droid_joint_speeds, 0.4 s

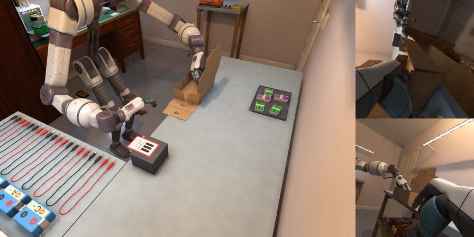R joints 13 30 12 100 113 -71 -63, 545 -279 855, 14 75 -65, 50 51 70, 45, tips 21 25 153, 30 91 155, 6 90 154. L joints 59 45 -53 108 58 -43 -56, 723 96 873, 64 -2 -77, 2 100 0, 82, tips 21 -7 153, 30 -112 154, 5 -108 154. Torso joints 494. Base. Camera 1125 -1015 1582, -36 66 -66, 88 47 -1

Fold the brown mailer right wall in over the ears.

[0.01, -0.18, 0.09, -0.16, 0.14, -0.13, -0.51, 0.62, 0.000, 0.000, 0.000, 0.000, 0.000, 0.000, 0.000, 0.000, 0.000, -0.02, -0.01, -0.01, -0.02, -0.01, 0.03, -0.02, 0.32, 0.000, 0.000, 0.000, 0.000, 0.004, 0.000, 0.000, 0.000, 0.000, 0.000, 0.000, 0.000, 0.000]
